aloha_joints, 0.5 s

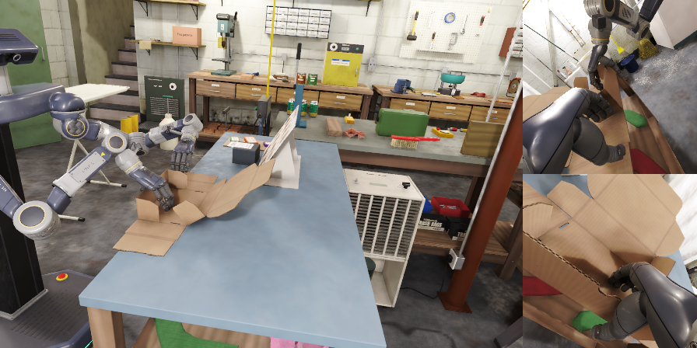R joints -2 65 -54 85 24 -97 50, 535 66 16, 4 1 -100, 99 16 4, 75, tips 15 2 125, 21 92 125, 4 92 126, -12 92 122, -28 93 108. L joints 60 67 -52 71 110 -98 -67, 493 291 40, 7 -34 -94, -20 92 -34, 54, tips 15 -12 124, 21 -82 125, 4 -82 125, -13 -82 122, -28 -84 109. Torso joints 395. Base. Camera 1120 -826 575, -23 90 -38, 96 27 7
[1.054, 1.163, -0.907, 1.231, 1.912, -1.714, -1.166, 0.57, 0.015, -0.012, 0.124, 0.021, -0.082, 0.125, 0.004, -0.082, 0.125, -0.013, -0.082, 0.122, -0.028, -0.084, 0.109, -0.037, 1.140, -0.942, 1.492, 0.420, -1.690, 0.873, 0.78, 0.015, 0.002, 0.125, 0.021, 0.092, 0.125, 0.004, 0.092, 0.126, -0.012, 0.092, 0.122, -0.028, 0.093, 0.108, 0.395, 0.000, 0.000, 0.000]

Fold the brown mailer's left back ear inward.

[1.040, 1.226, -0.904, 1.209, 1.802, -1.580, -0.962, 0.52, 0.015, -0.015, 0.125, 0.021, -0.080, 0.125, 0.004, -0.079, 0.125, -0.013, -0.079, 0.122, -0.028, -0.081, 0.109, -0.039, 1.131, -0.940, 1.472, 0.442, -1.695, 0.866, 0.63, 0.015, 0.002, 0.124, 0.021, 0.092, 0.125, 0.004, 0.083, 0.127, -0.012, 0.092, 0.122, -0.028, 0.093, 0.108, 0.395, 0.000, 0.000, 0.000]
